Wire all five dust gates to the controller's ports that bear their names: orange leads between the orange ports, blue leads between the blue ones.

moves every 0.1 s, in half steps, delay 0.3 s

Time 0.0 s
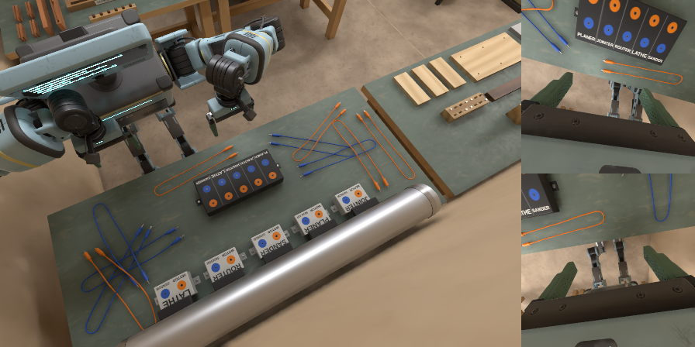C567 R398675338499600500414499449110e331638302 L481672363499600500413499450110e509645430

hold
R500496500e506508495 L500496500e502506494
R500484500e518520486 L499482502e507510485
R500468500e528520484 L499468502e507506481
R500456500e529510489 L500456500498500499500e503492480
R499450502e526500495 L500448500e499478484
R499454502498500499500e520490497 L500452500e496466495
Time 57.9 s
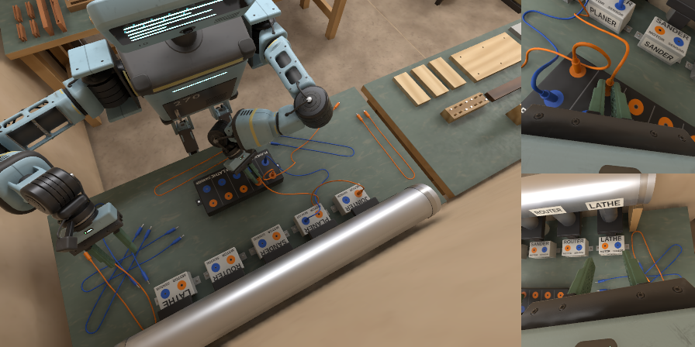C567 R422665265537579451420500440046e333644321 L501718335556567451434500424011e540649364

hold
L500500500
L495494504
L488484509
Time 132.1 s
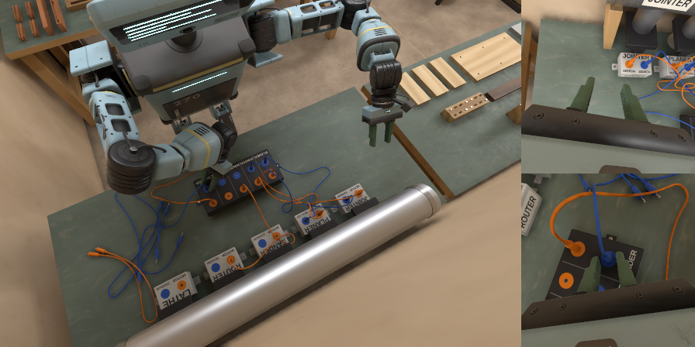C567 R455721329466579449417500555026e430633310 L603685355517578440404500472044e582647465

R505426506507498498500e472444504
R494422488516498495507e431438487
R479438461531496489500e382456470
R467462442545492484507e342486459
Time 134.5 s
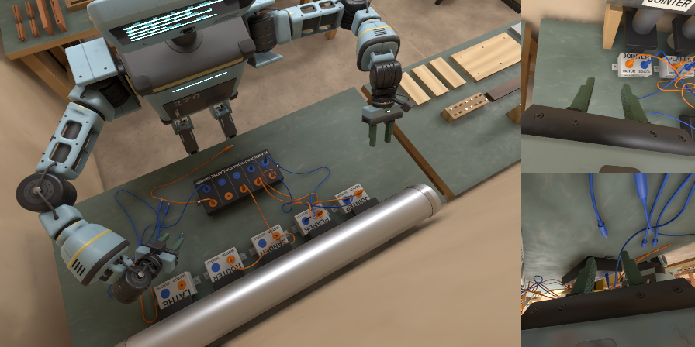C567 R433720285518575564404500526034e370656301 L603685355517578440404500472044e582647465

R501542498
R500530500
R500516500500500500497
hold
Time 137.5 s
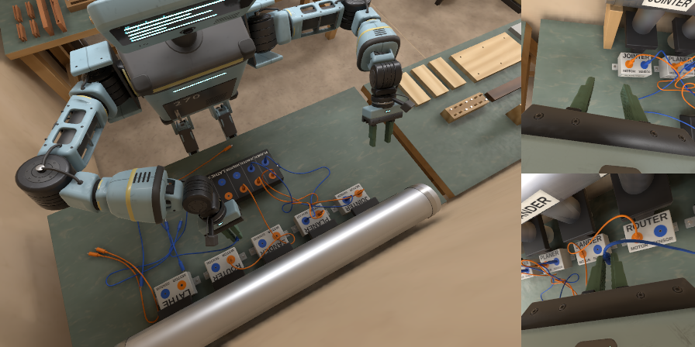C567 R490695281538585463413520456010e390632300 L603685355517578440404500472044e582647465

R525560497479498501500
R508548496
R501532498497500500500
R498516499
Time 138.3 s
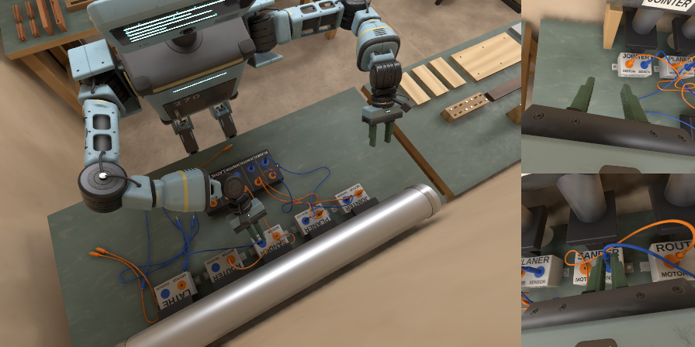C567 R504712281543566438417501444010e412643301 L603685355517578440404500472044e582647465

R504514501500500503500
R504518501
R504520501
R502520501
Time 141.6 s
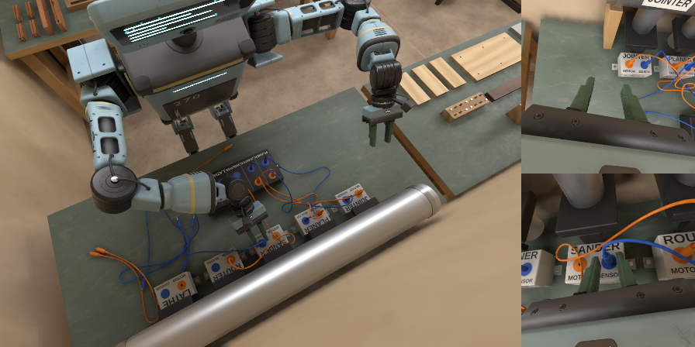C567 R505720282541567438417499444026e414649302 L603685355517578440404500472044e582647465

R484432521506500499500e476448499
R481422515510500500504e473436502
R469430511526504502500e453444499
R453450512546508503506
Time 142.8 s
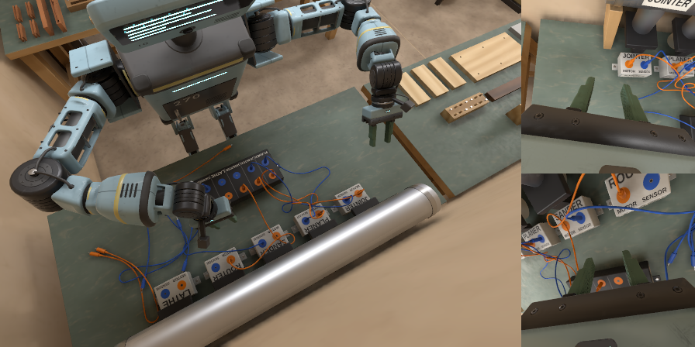C567 R475698294528596503408528473046e385636300 L603685355517578440404500472044e582647465

R414534520570514527500e491542498
R423548514563512526500
R440564509548508522500
R456570504535504517500
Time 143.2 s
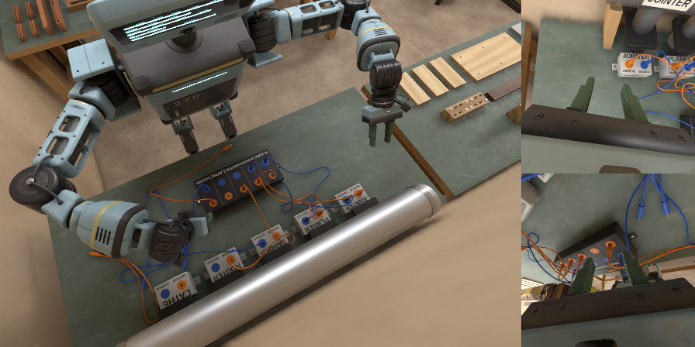C567 R456702299515584553402518500046e377644300 L603685355517578440404500472044e582647465

R473556502520502510500
R486538502509502507500
R496518502
R500506500
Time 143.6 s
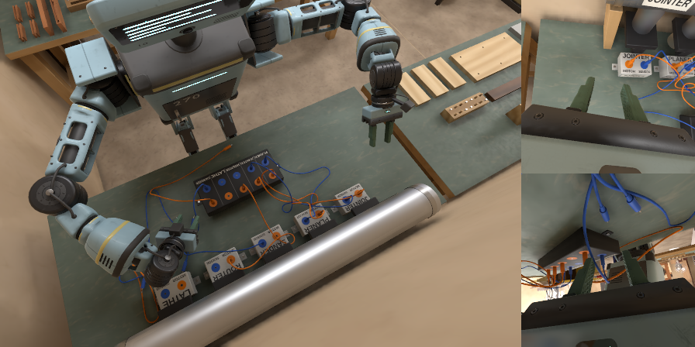C567 R444715301508564577400502509046e378656300 L603685355517578440404500472044e582647465

hold
hold
hold
R500512500500496500494
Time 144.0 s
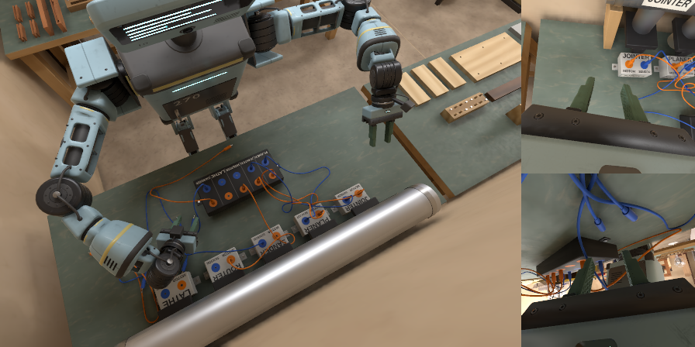C567 R443718301507562578400499509046e379659300 L603685355517578440404500472044e582647465

R500526500500494500484
R502544501500492500500
R500554500498492499500e526522500
R502552501
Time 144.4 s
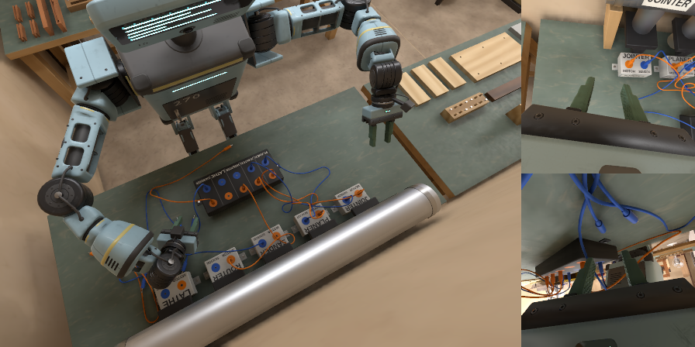C567 R443720301505562578400499507037e380660300 L603685355517578440404500472044e582647465

R500542500498498499500
R500528500
R500516500500500500497
R501506498
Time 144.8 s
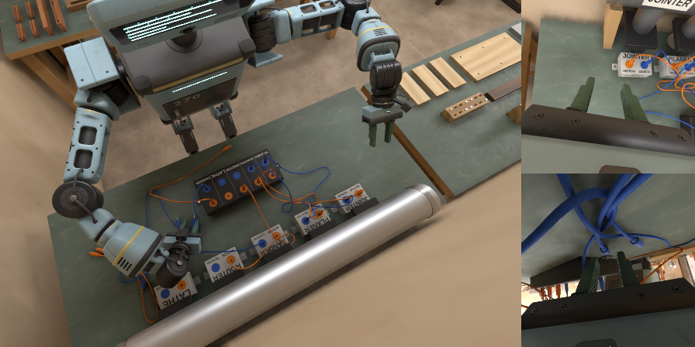C567 R443730301502562578400500503030e384664300 L603685355517578440404500472044e582647465

hold
R503506500498500499472
hold
hold
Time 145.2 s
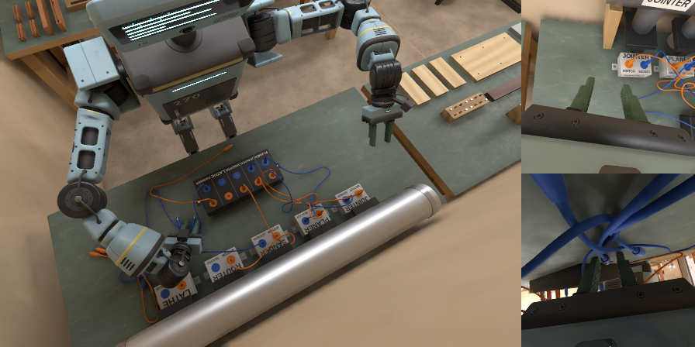C567 R443733301502562578400500503028e386666300 L603685355517578440404500472044e582647465

hold
hold
hold
R504496501
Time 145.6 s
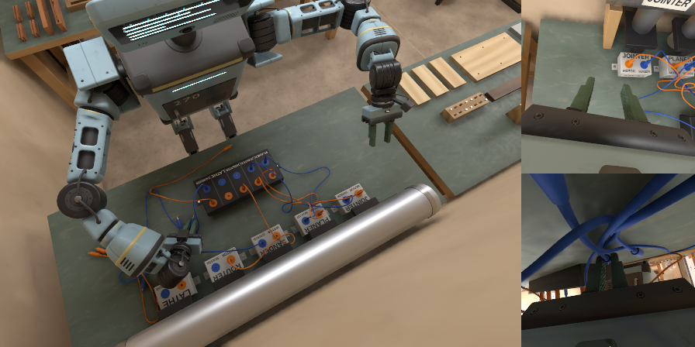C567 R443733301502562578400500502011e386666300 L603685355517578440404500472044e582647465

R504484501
R502460501
R500440503
R502424507494500501500e475452496
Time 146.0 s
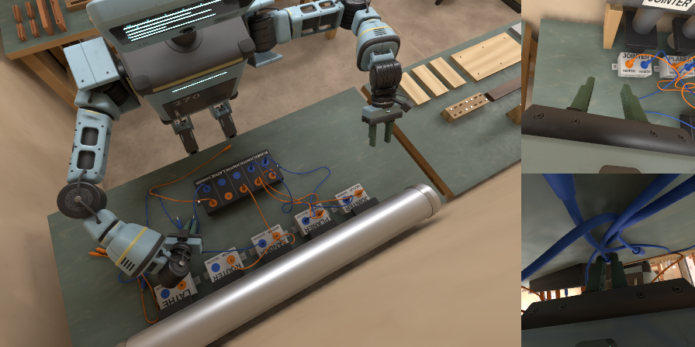C567 R443732301502562578400500502011e386666300 L603685355517578440404500472044e582647465

R506416515487500500500e470440497
R513410525476500499500
R519412535466498499500
R525420542456498499500
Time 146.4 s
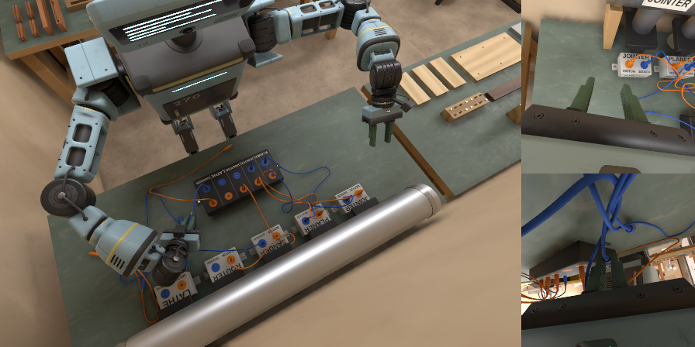C567 R444718302502565576400500503011e382660300 L603685355517578440404500472044e582647465

R532434550446498498500
R538452555436498498500e498424509
R541470555431498497500e523418510
R543482556427498499500
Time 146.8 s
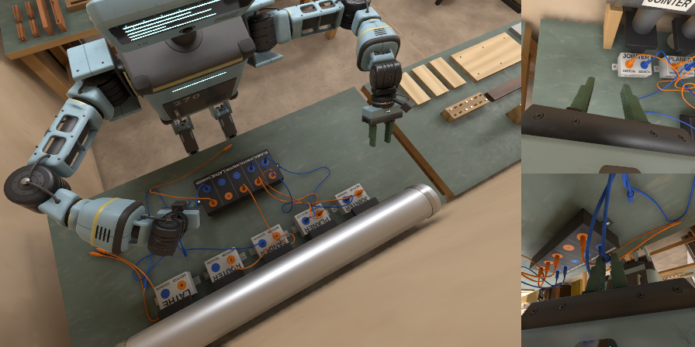C567 R448701310503584554400502501011e374645300 L603685355517578440404500472044e582647465

R546486555424498500500
R546492555424498500500
R542494553427498499500
R538506549434498500500
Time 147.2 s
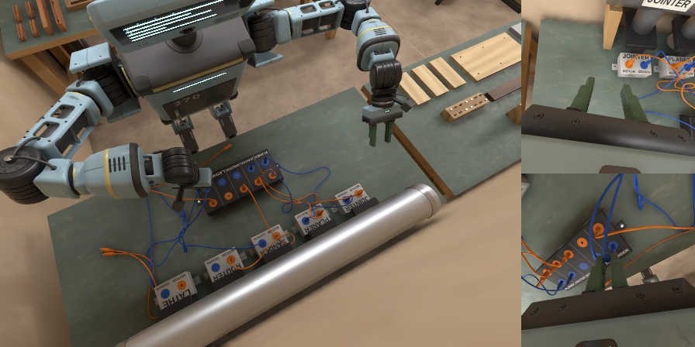C567 R457695322503600504400503497011e378627303 L603685355517578440404500472044e582647465

R533522543444498500500
R524542531463500499500
R514558521478500498500
R505564509490500500500
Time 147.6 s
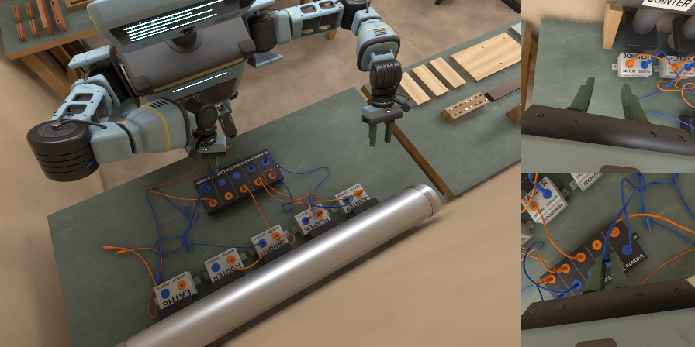C567 R465695333504588453400501493011e408612310 L603685355517578440404500472044e582647465

R502562501e542536507
R500548500500500500500e524528501
R500532500
R500516500
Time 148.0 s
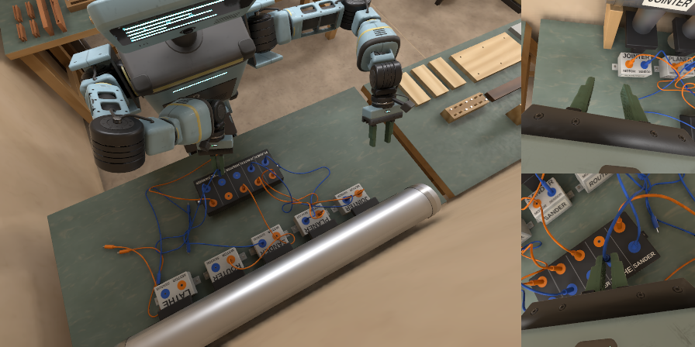C567 R468707336504580441400500493011e430617316 L603685355517578440404500472044e582647465

hold
hold
hold
R498504499
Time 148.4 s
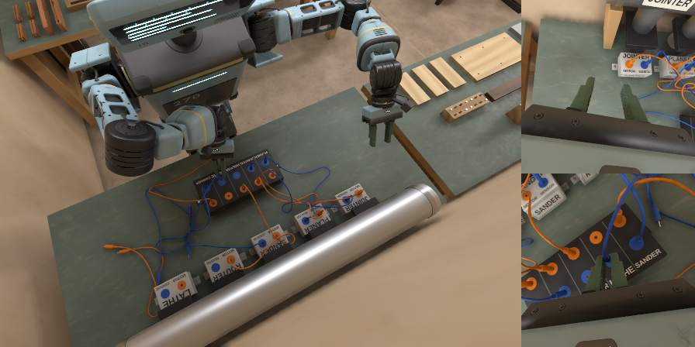C567 R468713336505580441400501493011e433622316 L603685355517578440404500472044e582647465

R498510499
R497514500
R497516500499500502500
R498516499
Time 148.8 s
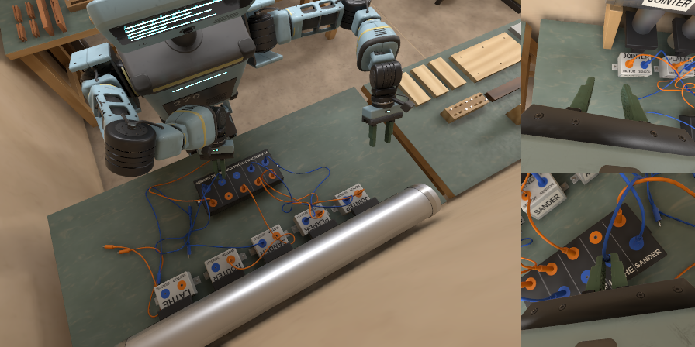C567 R468714336505580441400501493011e433622316 L603685355517578440404500472044e582647465

R500516500
R500512500
R500510500
R500508500
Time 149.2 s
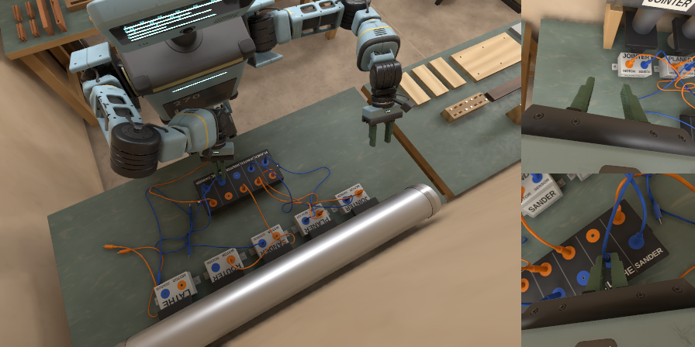C567 R467717336504580440400500493011e435624316 L603685355517578440404500472044e582647465

hold
hold
R498504499
R498506499
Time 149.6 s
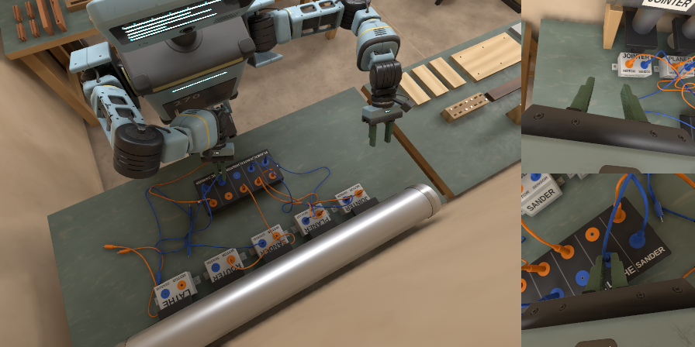C567 R468718336504580440400500493011e436626316 L603685355517578440404500472044e582647465

R500512500
R500520500502500501500
R500524500
R499530502
hold
R499524502
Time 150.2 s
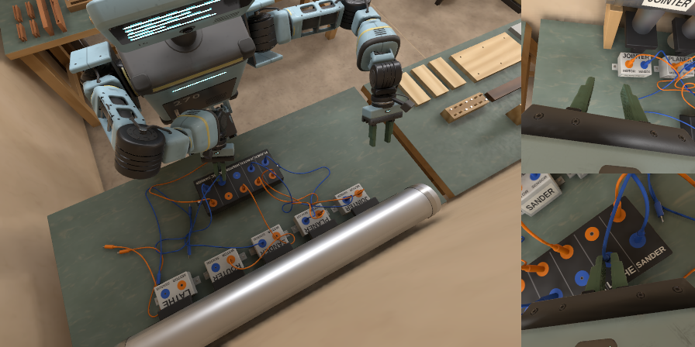C567 R468719336504579439400500493011e437626316 L603685355517578440404500472044e582647465

R499508502
R500496503
R500494503
R499494504
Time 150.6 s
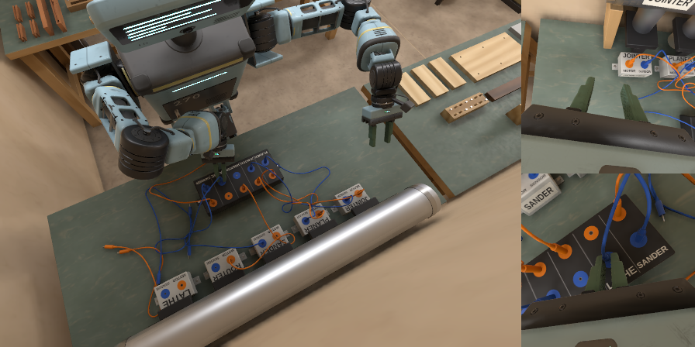C567 R468721336504579439400500493011e438628317 L603685355517579440404500472044e582647465

hold
hold
R499496502500500500515
R500498500500500500516
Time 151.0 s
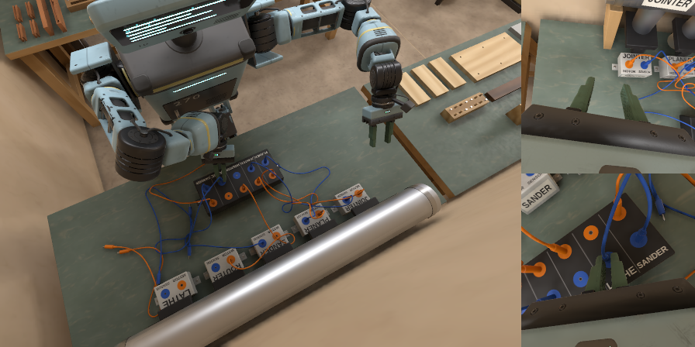C567 R468721336504580441400500493011e436627316 L603685355517578440404500472044e582647465

R500500500
hold
R501494506
R500482513
